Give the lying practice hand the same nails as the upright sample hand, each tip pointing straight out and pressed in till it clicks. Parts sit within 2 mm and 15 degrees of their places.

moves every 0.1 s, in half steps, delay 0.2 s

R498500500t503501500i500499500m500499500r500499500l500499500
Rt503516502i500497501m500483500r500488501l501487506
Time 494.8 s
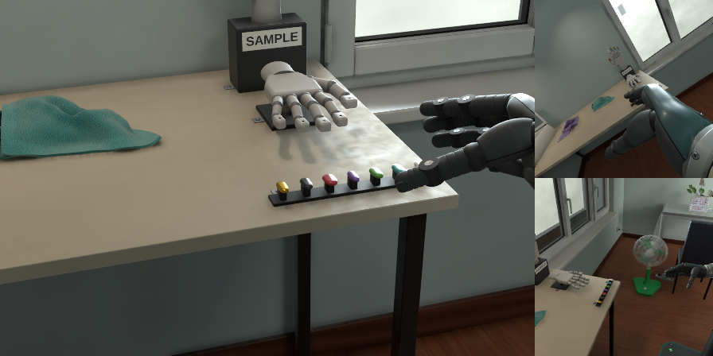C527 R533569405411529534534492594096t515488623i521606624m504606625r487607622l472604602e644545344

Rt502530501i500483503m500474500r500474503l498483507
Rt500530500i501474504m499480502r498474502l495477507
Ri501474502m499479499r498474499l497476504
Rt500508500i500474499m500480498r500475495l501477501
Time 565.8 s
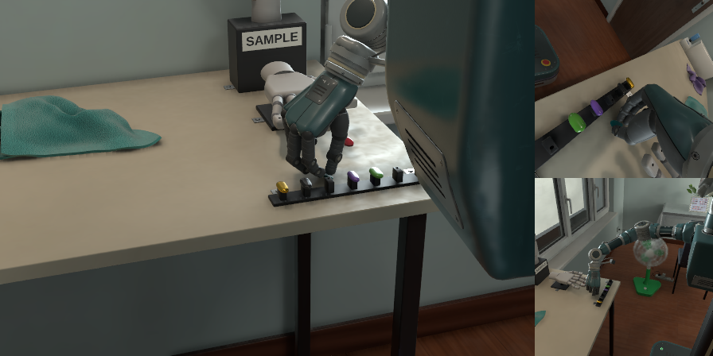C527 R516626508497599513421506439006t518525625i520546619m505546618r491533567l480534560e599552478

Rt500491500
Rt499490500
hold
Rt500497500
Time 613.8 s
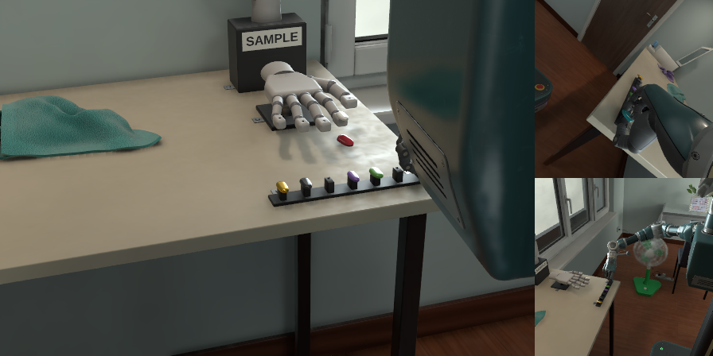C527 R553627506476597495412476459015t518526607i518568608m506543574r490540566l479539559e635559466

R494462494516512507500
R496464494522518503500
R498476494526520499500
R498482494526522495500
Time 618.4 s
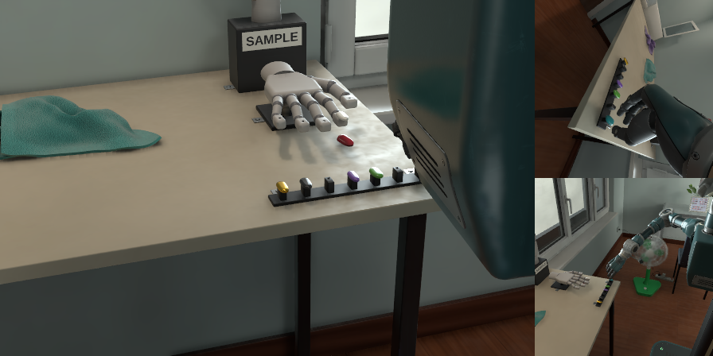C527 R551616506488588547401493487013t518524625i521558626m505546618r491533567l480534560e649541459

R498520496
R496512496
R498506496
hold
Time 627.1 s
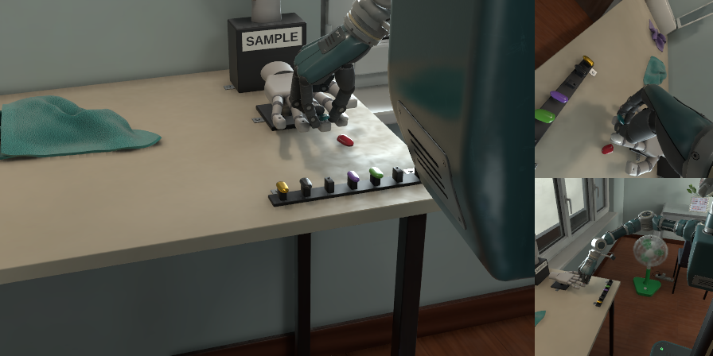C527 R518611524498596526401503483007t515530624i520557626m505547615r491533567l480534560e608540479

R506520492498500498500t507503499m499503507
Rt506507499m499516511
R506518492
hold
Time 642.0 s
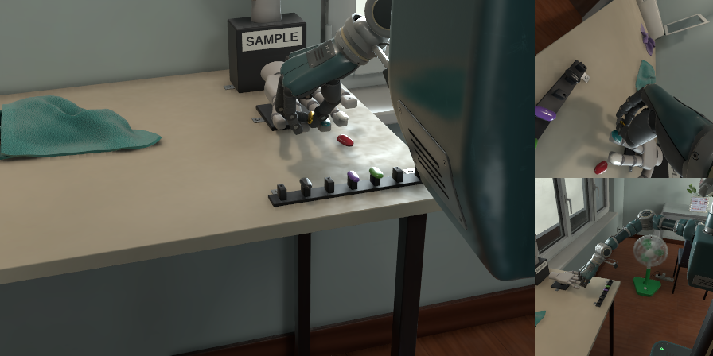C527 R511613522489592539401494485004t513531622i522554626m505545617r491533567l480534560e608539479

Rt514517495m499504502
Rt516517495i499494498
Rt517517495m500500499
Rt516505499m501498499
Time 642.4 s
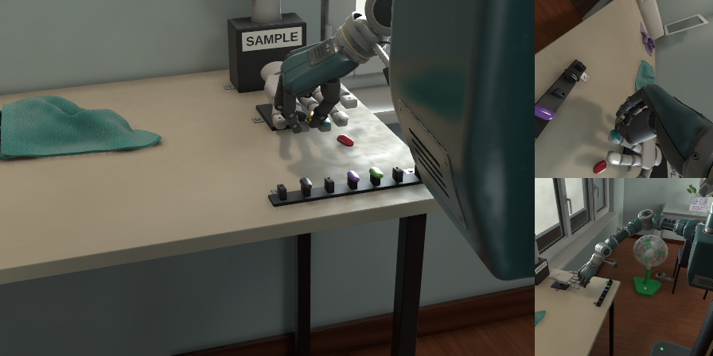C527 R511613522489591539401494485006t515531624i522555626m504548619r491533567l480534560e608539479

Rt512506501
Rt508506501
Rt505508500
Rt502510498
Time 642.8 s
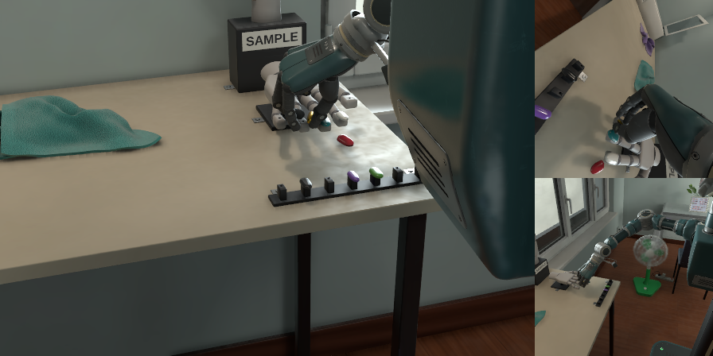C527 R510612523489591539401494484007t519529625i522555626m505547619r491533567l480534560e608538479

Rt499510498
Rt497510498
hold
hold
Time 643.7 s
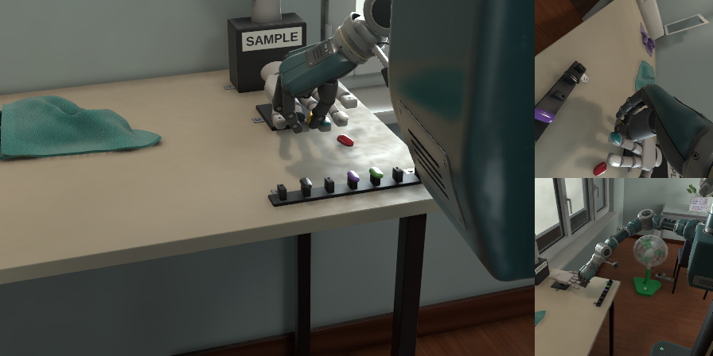C527 R511613522489592539401494485006t513528626i522552625m505547618r491533567l480534560e608538479

R500504500
R500502498
R502502498
R500500498
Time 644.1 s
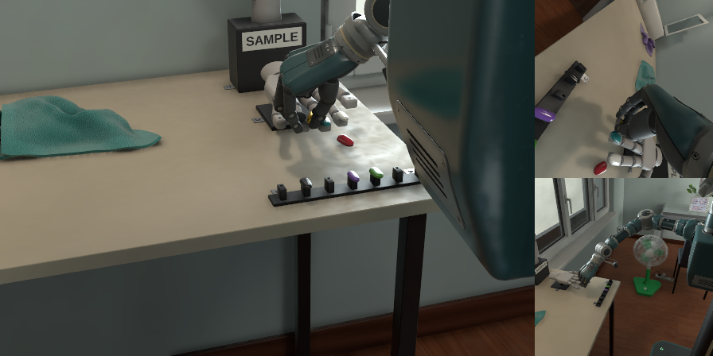C527 R511613522489592538401494485005t513530626i522553625m505547618r491533567l480534560e608538479

R500498498
hold
hold
hold
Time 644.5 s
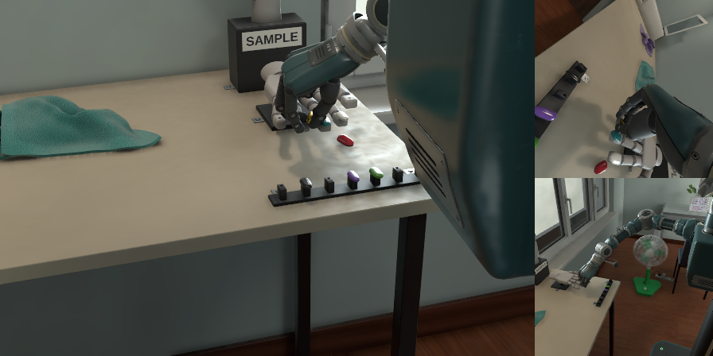C527 R511612522488592538401494484003t512531626i522552625m505547618r491533567l480534560e609538479

hold
hold
hold
hold
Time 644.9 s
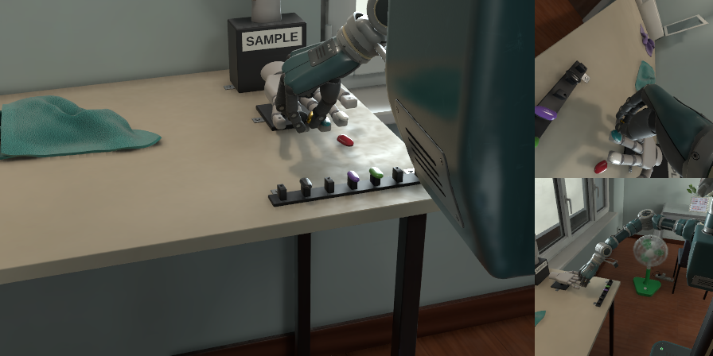C527 R511612522488592538401494484002t513532626i522551625m505547618r491533567l480534560e609538479

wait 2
R498498498
R498496498
R498494498
R498494498
R498490498
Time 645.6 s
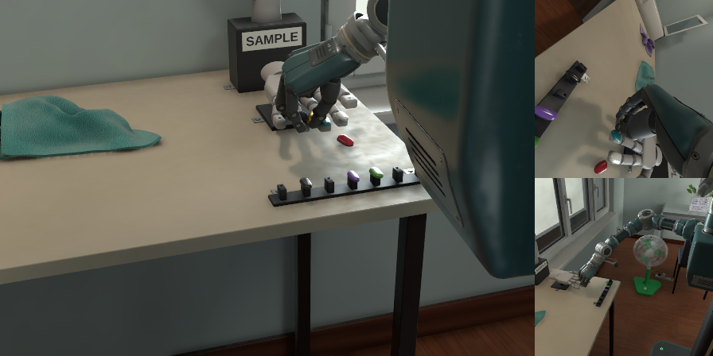C527 R511612522488592538401494484002t513532626i522551625m505547618r491533567l480534560e609538479

R498488496
R498486496
R498484496
R498480496
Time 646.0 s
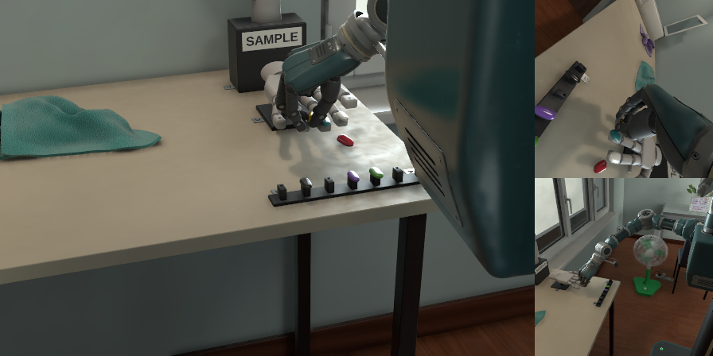C527 R512612522488592538401494484002t513532626i522551625m505547618r491533567l480534560e610538479

R498488496t502505499
R500498498m500498499
Rm500496498
Rm500495497
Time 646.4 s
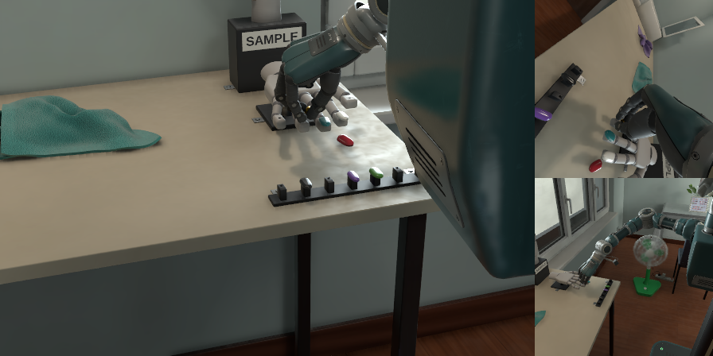C527 R511609522488592538401493484000t514535625i521549624m505548619r491533567l480534560e610536479

Rm500495496
R498500496t498503499
R498500496
R498498494500498498500
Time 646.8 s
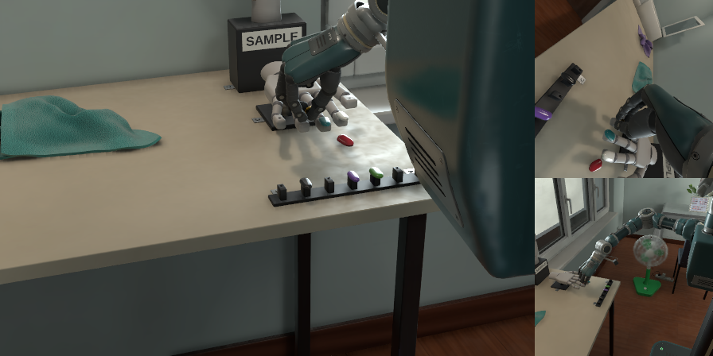C527 R511609522488592538401494484000t516535625i521549624m505546618r491533567l480534560e610537479

R496496492500496498500
R493496486498490500500
R491496480496484498500
R489498477496480496500
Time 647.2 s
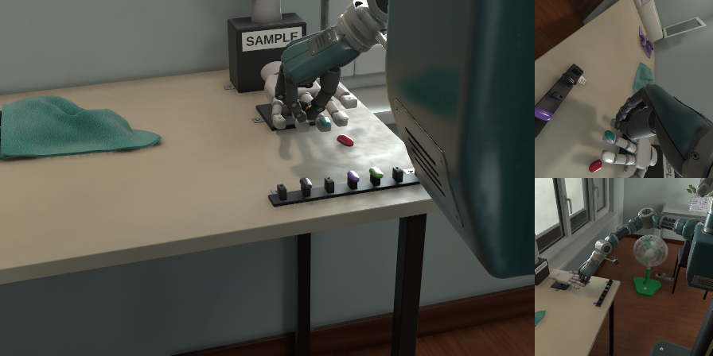C527 R511608521488592538402494483000t516535625i521549624m504545617r491533567l480534560e610537479

R484500471496474496500
R482506467494470496500
R482510467492470496500
R484516469494468496500
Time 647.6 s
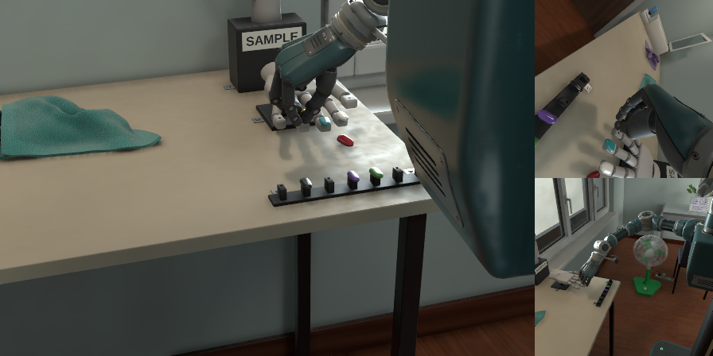C527 R509608516484593533405495468000t516535625i521549624m504545617r491533567l480534560e609541479

R486522471494470496500
R489528477494472494500
R491530482494474494500
R493532488496478496500e468524498
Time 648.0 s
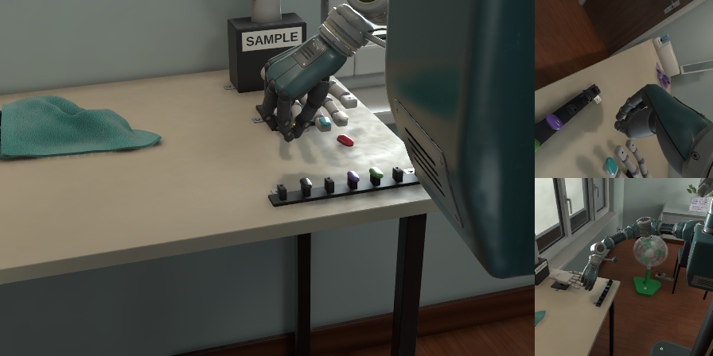C527 R505612510480595524415496448000t516535625i521549624m504545617r491533567l480534560e605549478

R496534492498482498500e472520497
R498528494498486498500
R498524496498492498500
R498518498
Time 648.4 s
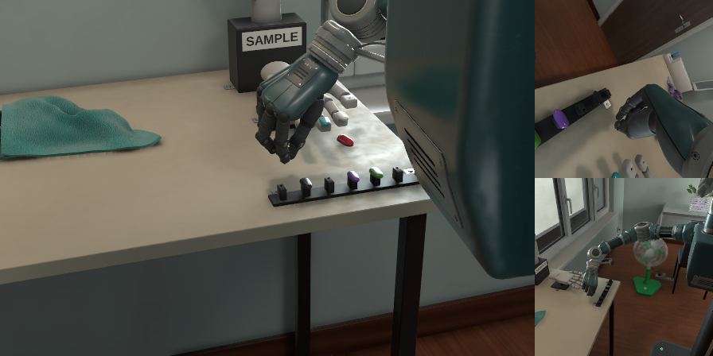C527 R504619507479596518425496434000t516535625i521549624m504545617r491533567l480534560e598554478

R500514498500498500500
R500508498
hold
hold
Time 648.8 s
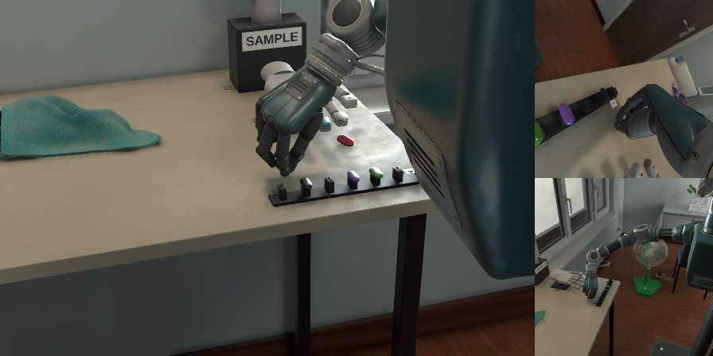C527 R504623507479597516428496431000t516535625i521549624m504545617r491533567l480534560e595557477

hold
R498502498
R498506498
R500506498
R500504498
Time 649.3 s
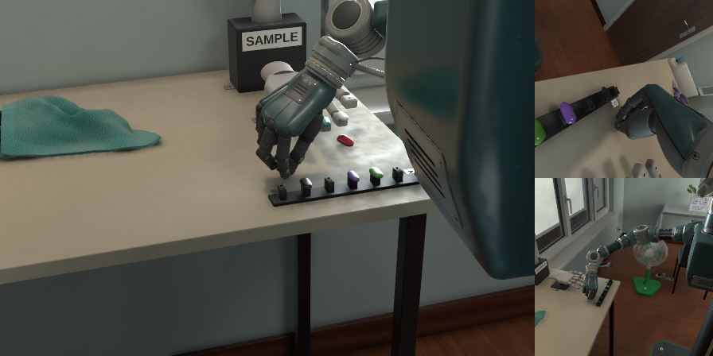C527 R504624507479597516428496431000t516535625i521549624m504545617r491533567l480534560e595557477

hold
hold
Rt498491499i500511501m498511508
Rt498481498m497521510
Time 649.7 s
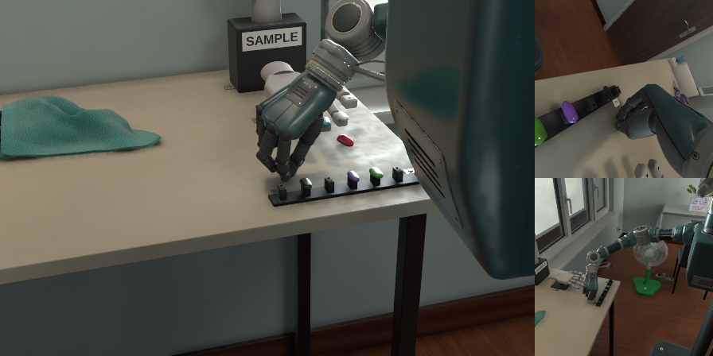C527 R504625507479596516428496431000t516535625i521549624m504545617r491533567l480534560e595558477

Rt499482496i500512501m497524510
Rt500491499m500510504
Rt501503501m502497499
Rt501508502m502491498
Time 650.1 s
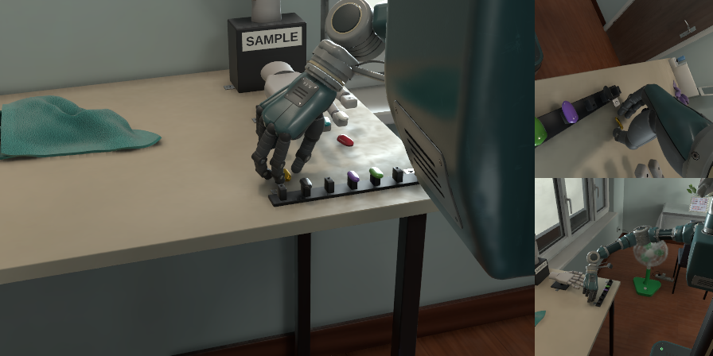C527 R504625507479597516428496431030t514519623i521561625m501567628r491533567l480534560e595558477

Rm501493498
Rt500505500
hold
hold
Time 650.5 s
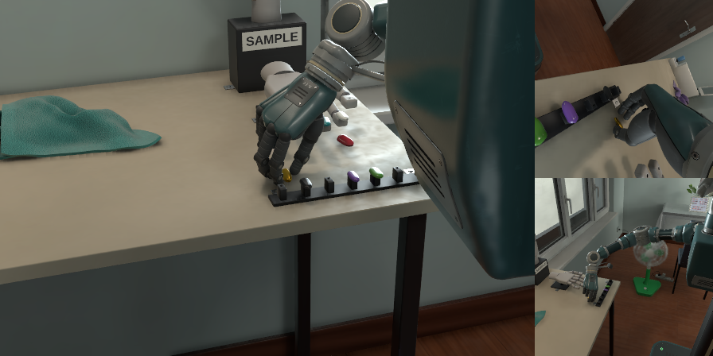C527 R504625507479597516428496431021t515525624i521563625m503559626r491533567l480534560e595558477

hold
hold
hold
R502494498
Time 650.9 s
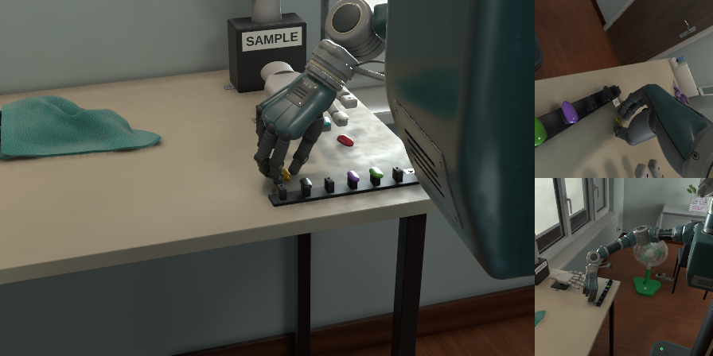C527 R504625507479597516428496431019t515527624i521563625m503558626r491533567l480534560e595558477

R504486498502502500500
R502476496504510502500
R502468494506518504500
R514464491508528506500e554466503
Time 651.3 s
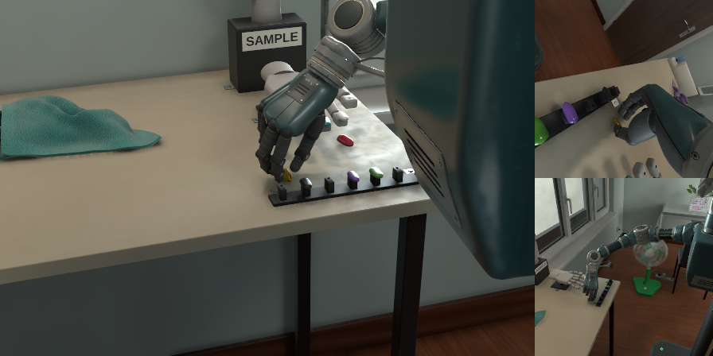C527 R505623507479596517427496432019t515527624i521563625m503558626r491533567l480534560e596557477

R525466487510534505500e568454501
R543472478512536507500e580452494
R555482471512534507500e581446488
R557492471508532508500e567444487
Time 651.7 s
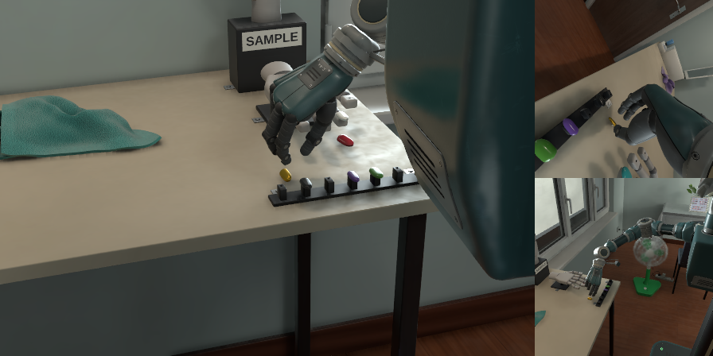C527 R509616506480594528414497449019t515527624i521563625m503558626r491533567l480534560e607550478

R551500475506528506500
R543504476506526506500
R533506476508524506500
R525510481508524506500
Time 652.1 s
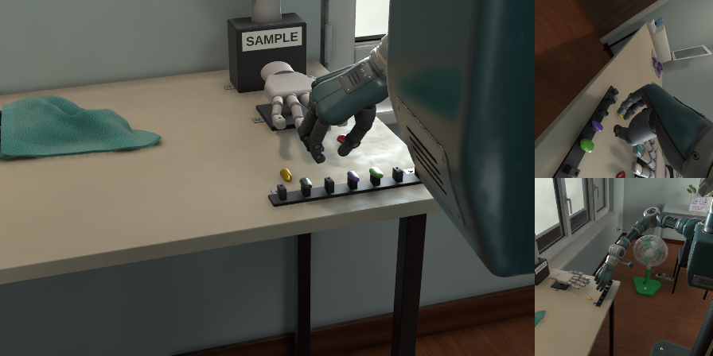C527 R521615501483591538405495469019t515527624i521563625m503558626r491533567l480534560e622538475

R518510491506522504500
R510508497504518504500
R502504498504510502500
R500502498
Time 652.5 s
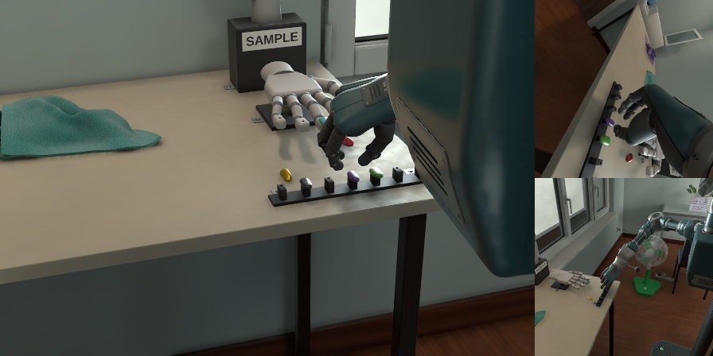C527 R526616498486588545401492485019t515527624i521563625m503558626r491533567l480534560e632546471

hold
hold
Rt503500500i500495500m501488492
hold
Rm501491494
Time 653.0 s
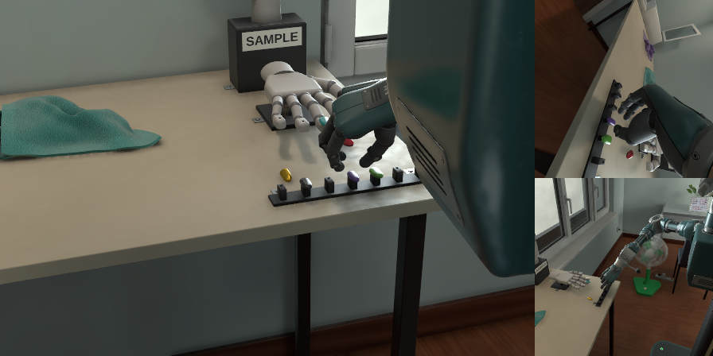C527 R527617498487588546401492488019t515527624i521563625m503558626r491533567l480534560e633550469

hold
hold
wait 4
R500512496
R500522496
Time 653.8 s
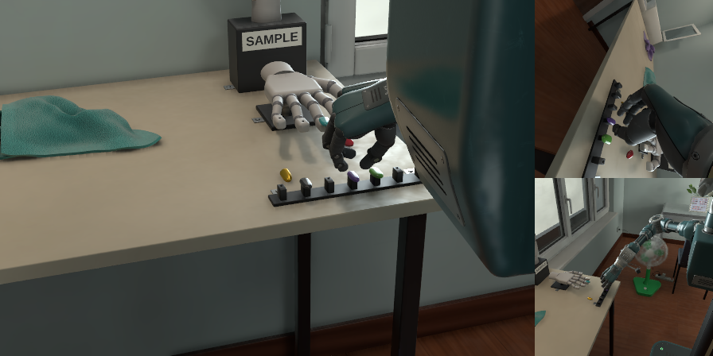C527 R527617498487588546401492487010t518527624i521558625m505546618r491533567l480534560e633550469

R500524496
R500518496
hold
R498502496
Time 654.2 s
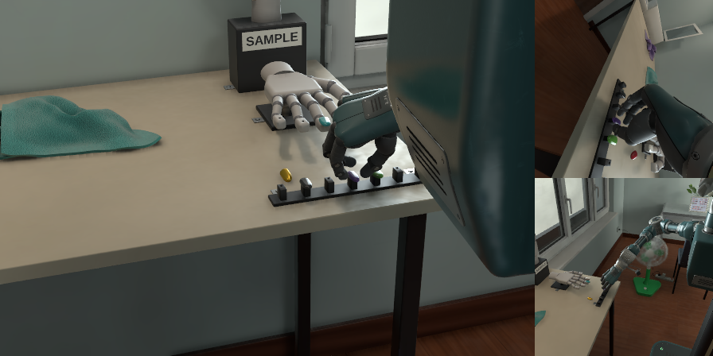C527 R527621498487588546401492487010t518527624i521558625m505546618r491533567l480534560e633552469

hold
hold
Rt500504500i500496500
hold
hold
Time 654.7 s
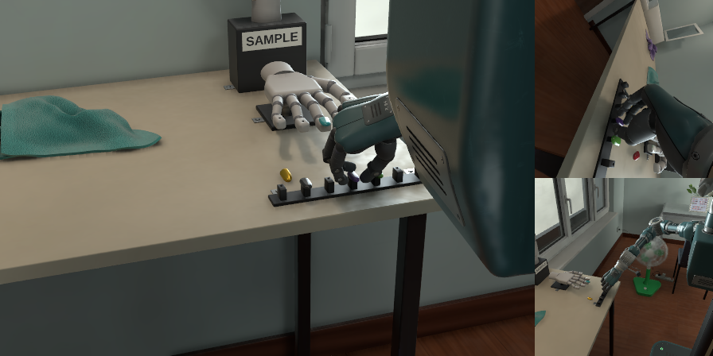C527 R527622497487588546401492487010t518527624i521558625m505546618r491533567l480534560e633553468

hold
Rt499501501
Rt498502501i499498500
Rt498503501
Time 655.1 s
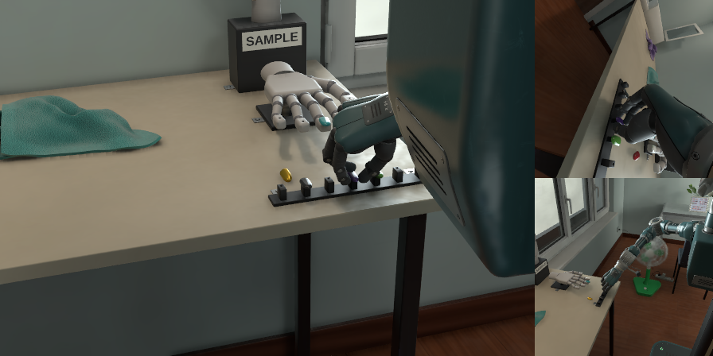C527 R527622497487588546401492487006t518530624i521555625m505546618r491533567l480534560e633553468

Ri499497499
Rt500504499
Rt501504497i500497498
Rt502502496i501498498
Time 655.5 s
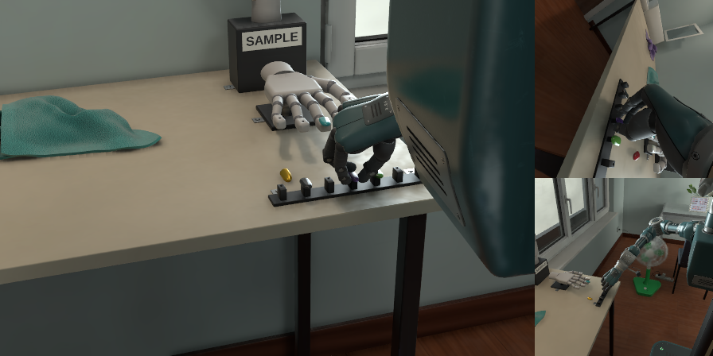C527 R527622497487588546401492487005t516531626i520554626m505546618r491533567l480534560e633553468

Rt503500497i502498499
hold
R500496498
R500494496t498501503i498500501
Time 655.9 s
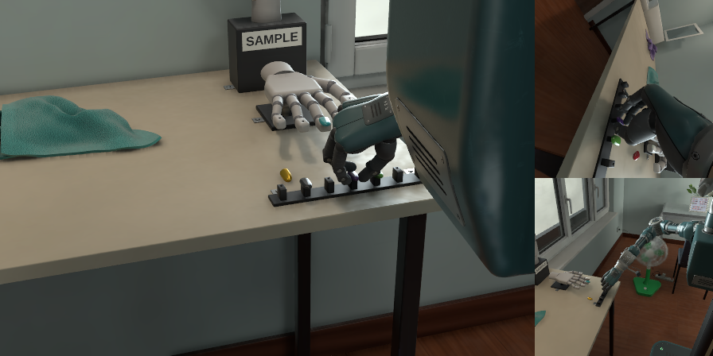C527 R527622497487588546401492488005t518530623i522554625m505546618r491533567l480534560e633553468

R500490496i497501501
R498488496i496500501
R498482498i498500500
R498474500t500501500i501499499
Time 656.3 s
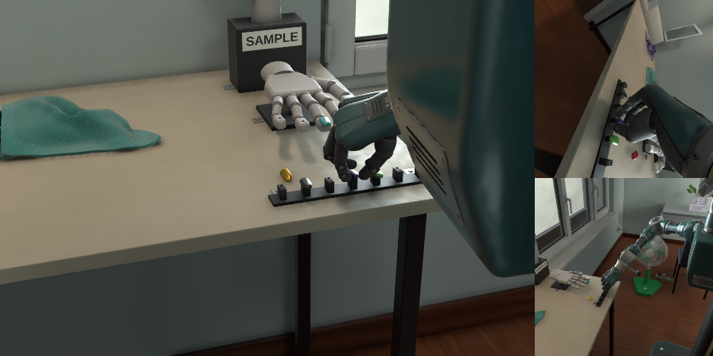C527 R527620497487588546401492487006t517530625i520555626m505546618r491533567l480534560e633552468

R491458510494500498500t501501500i503499499
R481448521488498499500t502501500i504499499
R464448540482498497500t503501500i504498498
R451456557480500497500i503497498e434434533
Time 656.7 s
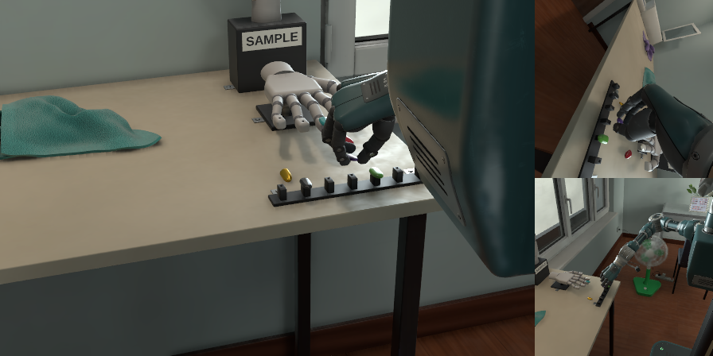C527 R526613499487589543401492487005t517530626i521555626m505546618r491533567l480534560e632547470

R441464567480500497500i500497499e429472528
R441474565480500497500i497498500
R445484559480500499500t499501500i496499501
R451494553482498499500t498501500i496498501
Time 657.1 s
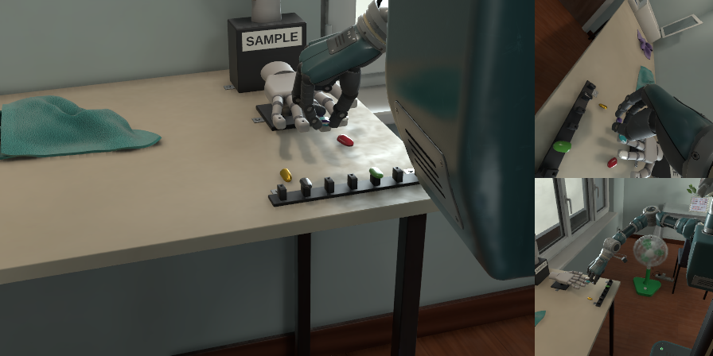C527 R515605512489595530401492488005t520530626i524553624m505546618r491533567l480534560e619535476

R458500544486498499500i496498500
R464500538490500499500t498502499i497499500
R473504527492500498500
R483508515494500500500
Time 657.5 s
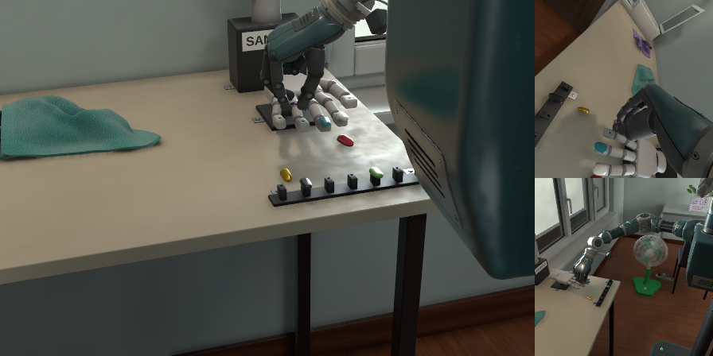C527 R506604523490598518401492488006t518529626i519553626m505546618r491533567l480534560e605542479

R492508506
hold
hold
hold
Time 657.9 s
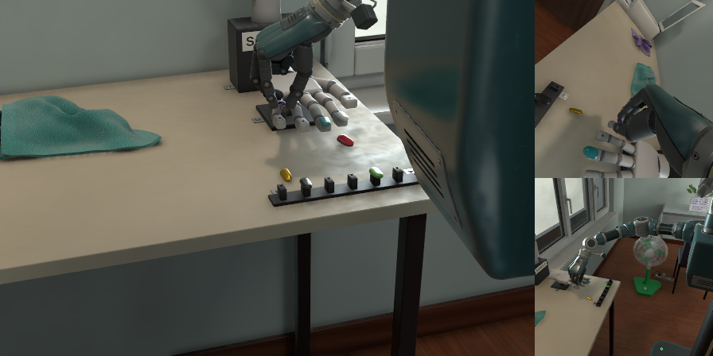C527 R503605526490599514401492488005t517530625i518554626m505546618r491533567l480534560e597545480

R500504494510496501500
R500508492520490505500e518500499
R499510490526488507500
R500510492526488509500
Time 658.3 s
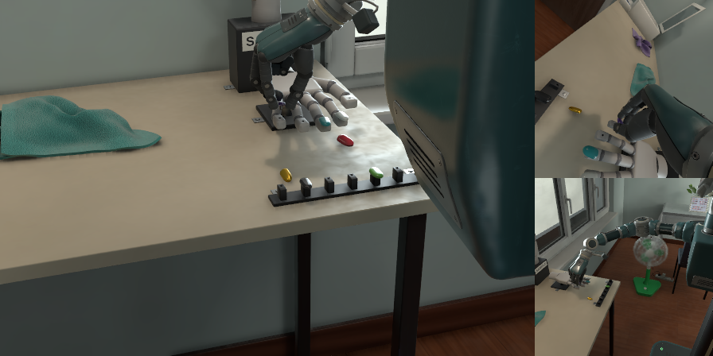C527 R503606526489598519401491486005t517530625i518554626m505546618r491533567l480534560e598546479

R500512492524488509500
R500512494520492507500
R498508496506496502500
R498504498492498496500
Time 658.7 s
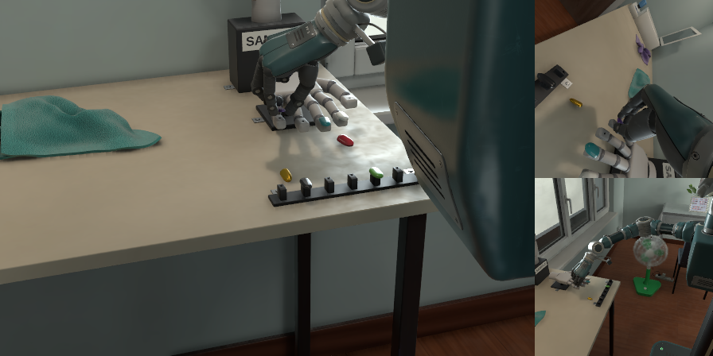C527 R503608525481592535404489476005t517530625i518554626m505546618r491533567l480534560e603547479

R498502500482498493500
R498500500478498493500
R498498500478500493500
R498498500480500493500
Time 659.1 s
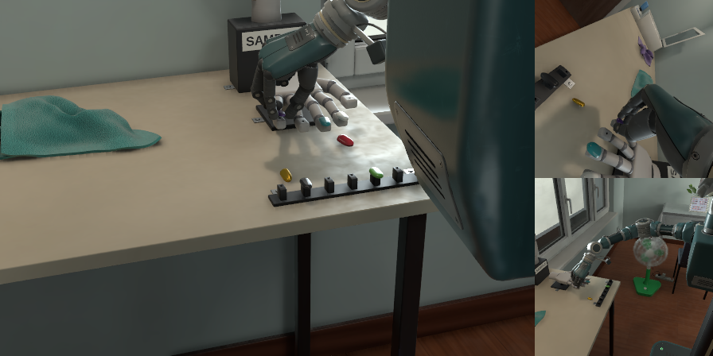C527 R502609525483594529404490475005t517530625i518554626m505546618r491533567l480534560e602549479

R498500500484500495500
R498500500488500497500
R498500500494500496500
Rt502501500i505504500
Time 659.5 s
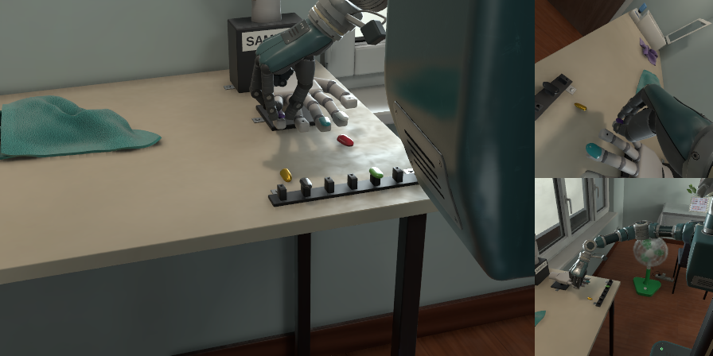C527 R502609525486598516403490476005t517530625i518554626m505546618r491533568l480534560e596550479

R500500496t503501500i506510501m500501502
Rt504501500i507511501
Rt501501500i502499500m500501502
Rt499500500i498493499
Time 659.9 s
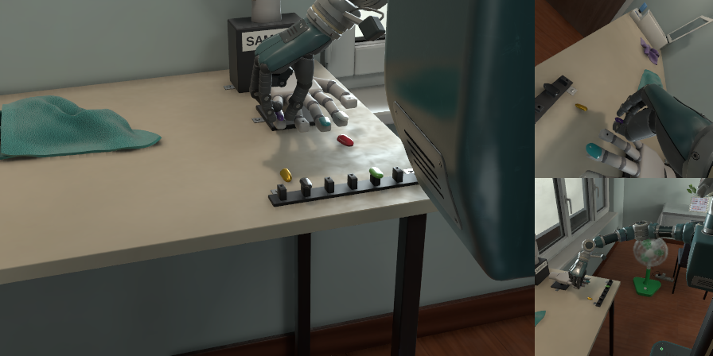C527 R502609525487598513403491476008t519531625i522560627m505546618r491533568l480534560e594550479

Rt498500500i497492499m500502501
Ri498496499m500502500
Ri499498499
R498500498496500500500m500502499
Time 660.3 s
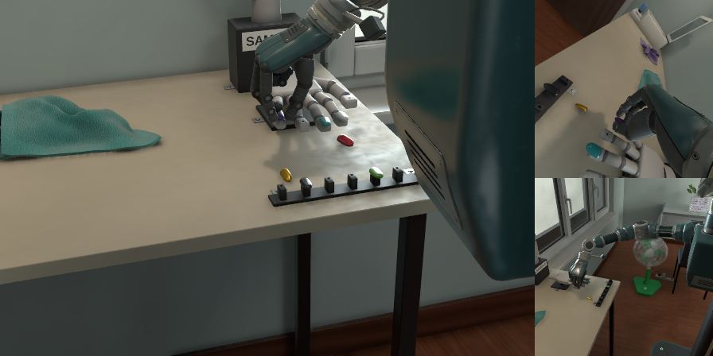C527 R503609526487598513403491476005t518531625i522556626m505546619r491533567l480534560e594550479

R498500500494500500500m500501499
R498500500492500498500m499499499
R498498498490500499500m500499500
R498498498492500498500m500498501
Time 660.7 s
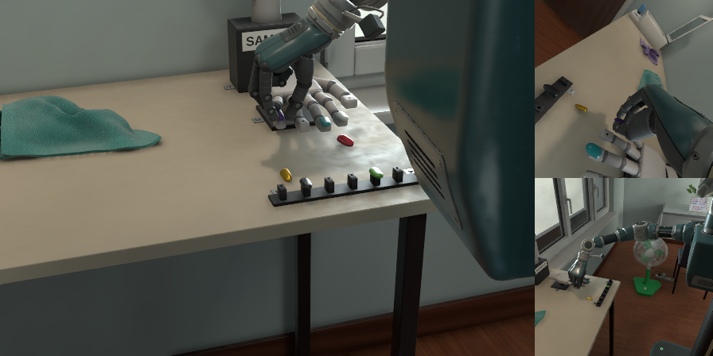C527 R502610526487599510403490476005t518531626i521555625m505548617r491533567l480534560e593551479

R498498500494500498500m501498502
R500498498496500498500
Rm500500502
Rm500502502
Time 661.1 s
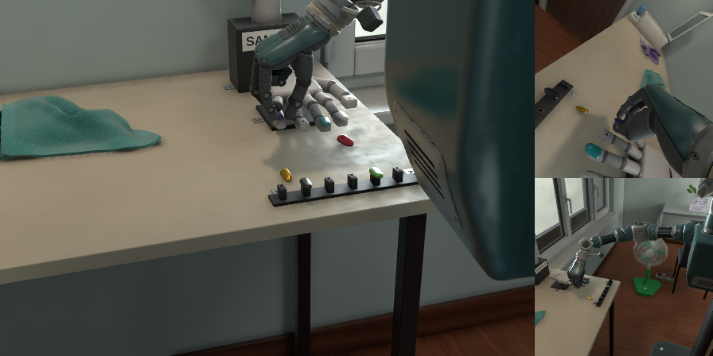C527 R502609526488599505403490477004t518531626i521554625m505545618r491533567l480534560e590551479

Rm499504501
Rm499506501
Rm498507500
Rm499506500
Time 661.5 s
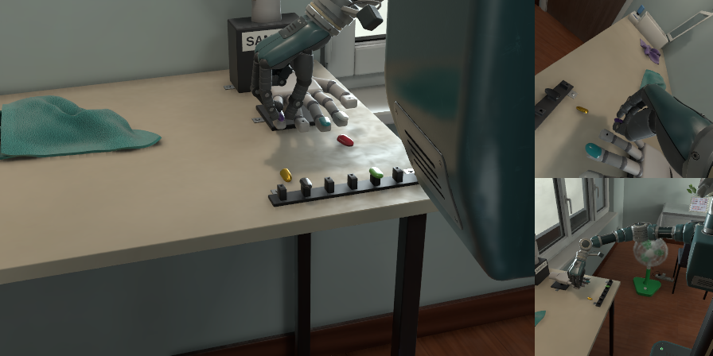C527 R502609526489599504403490477004t518531625i521554625m505546618r491533568l480534560e590551479

Rm500503499
Rm502497500
Rm502494500
Rm501493500
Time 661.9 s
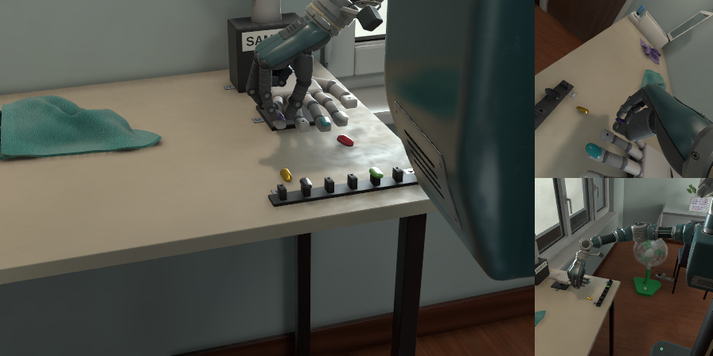C527 R502609526489599504403490477007t518531625i521554625m504552618r491533568l480534560e590551479

Rm500493500
hold
Rm499498501
Rm499504501
